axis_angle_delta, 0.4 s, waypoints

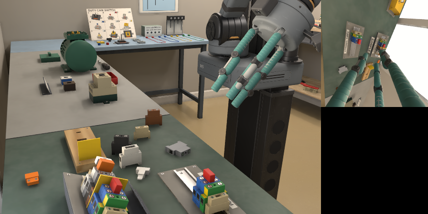R 395 482 249, 65 0 -76, 37 87 33, 43. Base. Camera 756 975 437, -37 -86 -35, -92 40 1

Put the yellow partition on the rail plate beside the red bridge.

position: 0.0 0.0 -9.9; rotation: 0.93 0.37 0.06 0.1
base: 0.0 0.0 0.0
